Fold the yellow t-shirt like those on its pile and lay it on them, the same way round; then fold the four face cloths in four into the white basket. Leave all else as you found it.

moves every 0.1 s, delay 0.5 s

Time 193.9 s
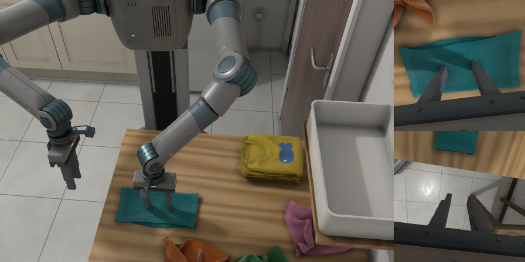C547 R405758437499599486492486401038e342663495 L470792434501600500400501508059e530679475

L501503502500500500490
L501503502500500500493
hold
hold
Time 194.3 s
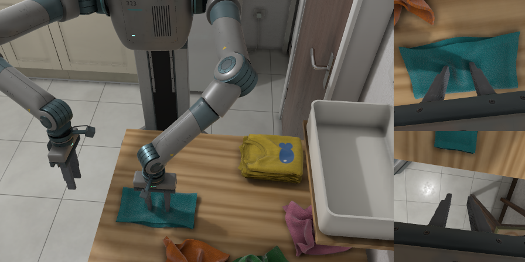C547 R405758437499599486492486401038e342663495 L470792434500600500400500508049e530680475

hold
L501503502500500500490
L501503502500500500490
L501503502500501500491
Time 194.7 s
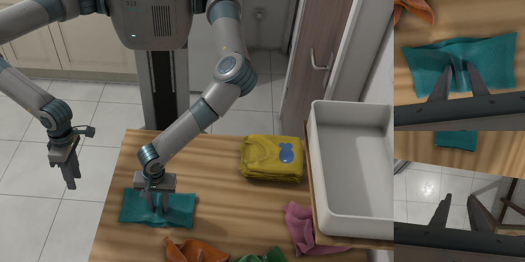C547 R405758437499599486492486401038e342663495 L470792434500600500400500508033e530680475

hold
L501503502500500500492
hold
L501503502500500500504
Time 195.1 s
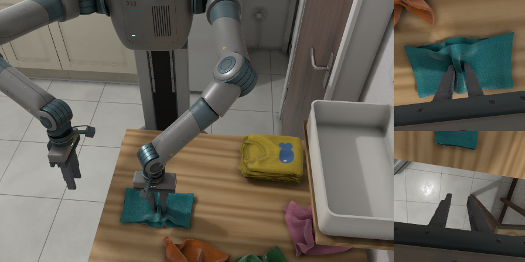C547 R405758437499599486492486401038e342663495 L470792434500600500400500508024e530680475

hold
hold
L501499501
hold
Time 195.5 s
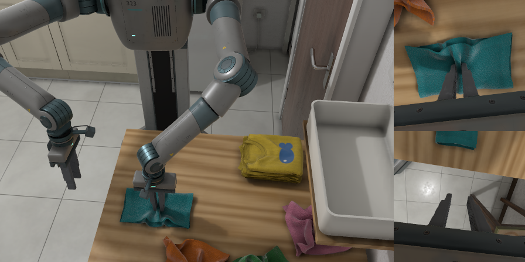C547 R405758437499599486492486401038e342663495 L470792434500600500400500508012e530680475

hold
hold
hold
L501501501500500500493
L501502501500500500492
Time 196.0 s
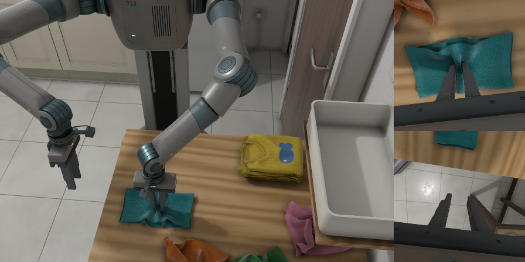C547 R405758437499599486492486401038e342663495 L470792434500600500400500508016e530679475

L501502502500500500494
L501502502500500500494
L501502502500500500495
L501502502500500500495
L501502502500500500495
